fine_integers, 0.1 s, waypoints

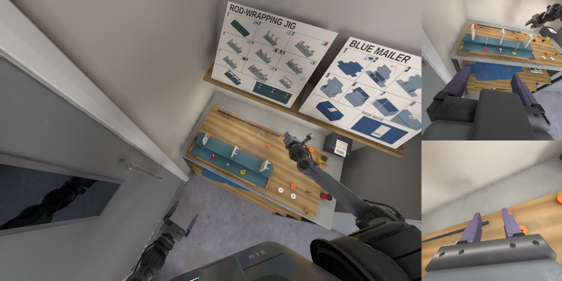R 403 -590 109, 60 -47 -65, -73 -64 -22, 46. L 201 103 201, 60 -68 -42, -75 -66 0, 94. Base. Camera 213 -17 957, 34 -11 -93, -31 -95 0
40267,-58954,10882,24175,-12409,12376,4564,20070,10350,20064,21199,-9658,13529,9400,0,0,0

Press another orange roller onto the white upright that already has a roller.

39368,-62106,8146,23340,-9569,12202,4564,20077,10375,20072,21211,-9637,13437,9400,22,18,9
